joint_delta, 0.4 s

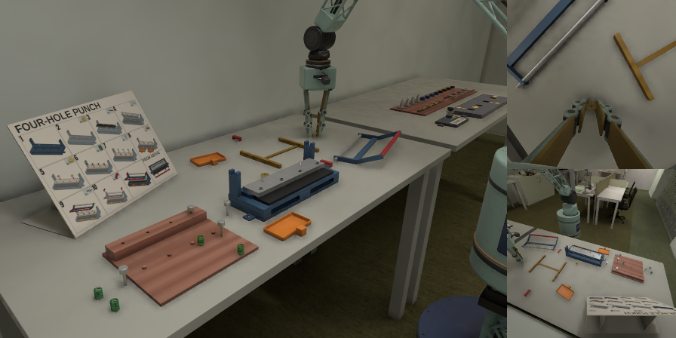R joints 93 43 104 0 34 -145, -11 -769 27, 0 0 -100, 79 -62 0, 24. Torso joints 37. Base. Camera 1211 102 486, -66 -65 -39, -70 71 0

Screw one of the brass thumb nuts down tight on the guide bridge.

R497480500500519493496 B500500500
